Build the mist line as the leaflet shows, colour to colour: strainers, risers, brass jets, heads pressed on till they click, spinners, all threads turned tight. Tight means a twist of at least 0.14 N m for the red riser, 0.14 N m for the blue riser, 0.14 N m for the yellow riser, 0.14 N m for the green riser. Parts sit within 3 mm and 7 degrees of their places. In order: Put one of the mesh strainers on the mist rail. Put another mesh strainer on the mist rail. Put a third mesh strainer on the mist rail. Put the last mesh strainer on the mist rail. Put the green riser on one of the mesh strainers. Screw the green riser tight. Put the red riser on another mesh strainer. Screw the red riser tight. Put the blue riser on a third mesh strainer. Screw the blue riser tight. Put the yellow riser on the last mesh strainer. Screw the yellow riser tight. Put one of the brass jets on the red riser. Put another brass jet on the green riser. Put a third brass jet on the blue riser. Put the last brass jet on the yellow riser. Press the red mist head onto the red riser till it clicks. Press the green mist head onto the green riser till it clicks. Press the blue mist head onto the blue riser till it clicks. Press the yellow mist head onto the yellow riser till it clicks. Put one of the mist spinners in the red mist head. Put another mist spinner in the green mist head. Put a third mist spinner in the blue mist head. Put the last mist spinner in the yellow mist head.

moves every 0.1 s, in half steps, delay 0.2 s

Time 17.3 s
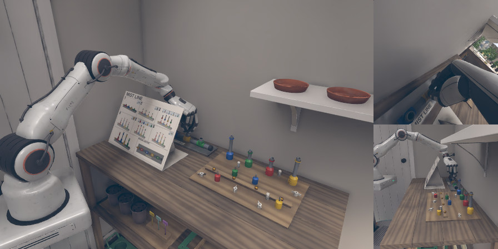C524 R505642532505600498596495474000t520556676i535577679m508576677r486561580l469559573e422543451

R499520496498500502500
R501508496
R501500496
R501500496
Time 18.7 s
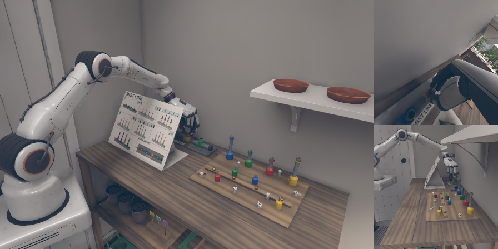C524 R505643532504600498597495477024t521544677i534590678m509590678r486557591l469557580e422543451

R516438473500496500500m500499500l500500502
R534436448500492500500l501500502
R548446426502488500500l501500502
R555460416502486500500
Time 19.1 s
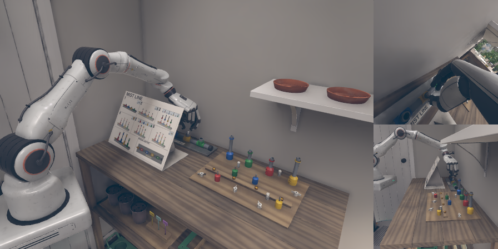C524 R507635530505600497598495479025t521544677i533589678m509590678r486557594l469556582e421538448

R558474410500486502500l500499501
R558482410500486502500
R561488407500486500500
R561492407500486500500
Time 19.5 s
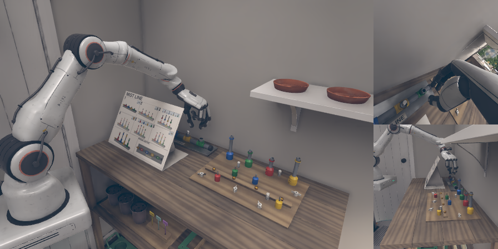C524 R518626513504600498599496489024t521544677i533589678m509590678r486557594l470556584e423528435

R561494407500486500500
R560496409502486500500
R558498408502486500500
R560500409500486500500
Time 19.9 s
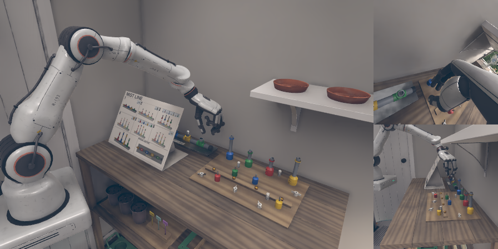C524 R533625491503600499600497501024t521544677i533589678m509590678r486557594l469555584e426522420

R560502409500486500500
R560504409500486500500
R558504408500486500500
R561504407500486500500
